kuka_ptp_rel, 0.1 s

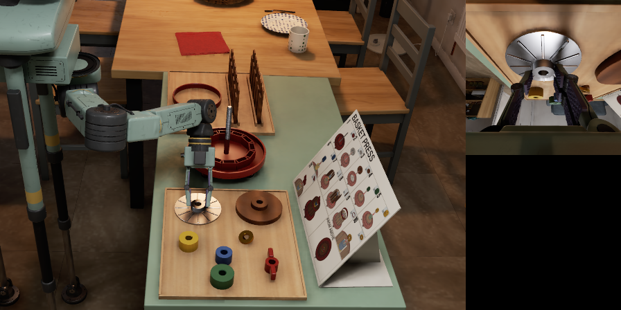R joints 76 109 -98 134 -101 101 -34, 569 -203 43, 0 -57 -82, 100 0 0, 39. Torso joints 583. Base. Camera 522 -1548 1187, 8 80 -59, 100 -5 7

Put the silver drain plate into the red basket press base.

PTP_REL {A1 0.18, A2 0.29, A3 0.53, A4 0.00, A5 0.47, A6 0.12, A7 -0.23}
GRIP(25.3)
